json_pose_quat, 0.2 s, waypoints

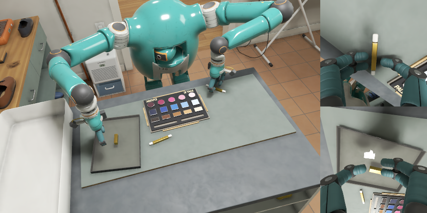R 554 -383 86, 0 0 -100, -99 -16 0, 27, tips 0 -23 129, 12 21 130, -12 22 130. L 374 155 23, 0 0 -100, 69 -73 0, 23, tips 0 22 129, 12 -18 130, -12 -18 130. Base. Camera 1187 -213 877, -67 8 -74, 22 97 -10
{"right": {"position": [0.554, -0.383, 0.086], "rotation": [0.001, -0.761, 0.649, -0.002], "gripper": 0.027, "thumb": [0.000, -0.023, 0.129], "index": [0.012, 0.021, 0.130], "middle": [-0.012, 0.022, 0.130]}, "left": {"position": [0.374, 0.155, 0.023], "rotation": [0.002, -0.929, -0.370, 0.001], "gripper": 0.023, "thumb": [0.000, 0.022, 0.129], "index": [0.012, -0.018, 0.130], "middle": [-0.012, -0.018, 0.130]}, "base": [0.000, 0.000, 0.000]}

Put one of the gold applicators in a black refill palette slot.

{"right": {"thumb": [0.000, -0.022, 0.129]}, "left": {"position": [0.374, 0.155, 0.013], "gripper": 0.015, "thumb": [0.000, 0.019, 0.129], "index": [0.012, -0.013, 0.130], "middle": [-0.012, -0.013, 0.130]}}
